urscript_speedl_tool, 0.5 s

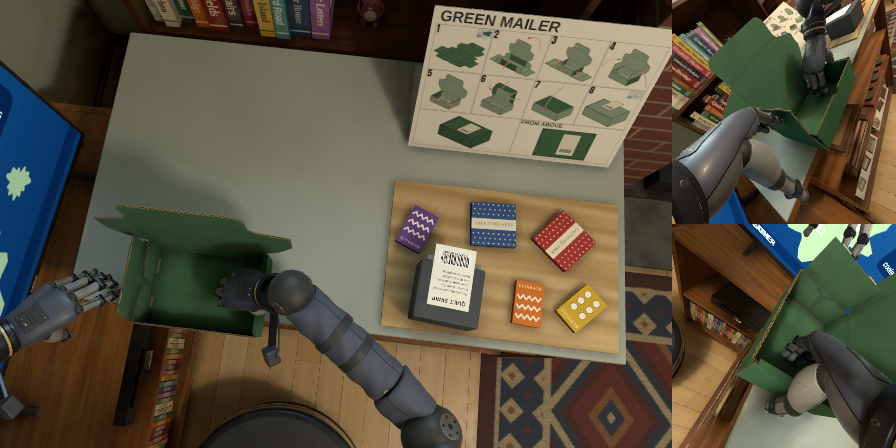R -166 1034 95, 6 100 1, -99 5 15, 69, tips 15 5 124, 20 88 125, 4 89 126, -12 89 122, -27 90 109. L -428 935 69, 18 97 14, -73 23 -65, 96, tips 16 12 123, 21 -106 124, 4 -106 126, -13 -107 122, -28 -105 102. Base. Camera 1214, 0 97 24, 100 0 0

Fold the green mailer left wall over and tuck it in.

speedl(in_tool([0.000, 0.000, 0.000, 0.00, 0.00, 0.00]), a=5) # right
rq_move(61) # right
set_thumb([0.000, 0.000, 0.000]) # right
set_index([0.002, 0.000, 0.000]) # right
set_middle([0.001, -0.002, 0.000]) # right
set_ring([0.000, 0.000, 0.000]) # right
set_little([0.000, 0.000, 0.000]) # right
speedl(in_tool([0.008, -0.011, 0.017, 0.16, 0.01, 0.09]), a=5) # left
rq_move(0) # left
set_thumb([0.000, 0.000, 0.000]) # left
set_index([0.000, 0.000, 0.000]) # left
set_middle([0.000, 0.000, 0.000]) # left
set_ring([0.000, 0.000, 0.000]) # left
set_little([0.000, 0.000, 0.000]) # left
set_base([0.000, 0.000, 0.000])
